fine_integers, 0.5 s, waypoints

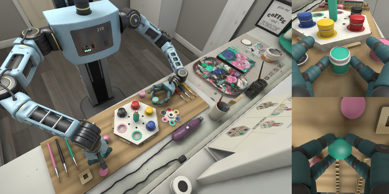R 567 -220 54, -1 1 -100, 2 -100 -1, 13, tips 19 -14 129, 19 15 130, -19 14 129, -19 -15 130. L 460 164 48, 14 -97 -20, -99 -14 0, 78, tips 19 47 131, 19 -47 131, -19 -24 130, -19 22 130. Base. Camera 789 -194 720, -44 38 -81, 57 82 7
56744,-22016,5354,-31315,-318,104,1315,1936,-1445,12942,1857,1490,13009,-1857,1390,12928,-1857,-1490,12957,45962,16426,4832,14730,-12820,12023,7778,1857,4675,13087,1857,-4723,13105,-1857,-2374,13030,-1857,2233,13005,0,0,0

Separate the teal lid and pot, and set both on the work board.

57119,-23873,2170,-31432,-38,11,0,1817,-312,12504,2057,-511,12109,-1657,-510,12028,-1657,510,12057,45967,16418,4625,14760,-12819,11994,7790,1857,4688,13087,1857,-4754,13091,-1857,-743,12433,-1857,640,12437,-1,9,0
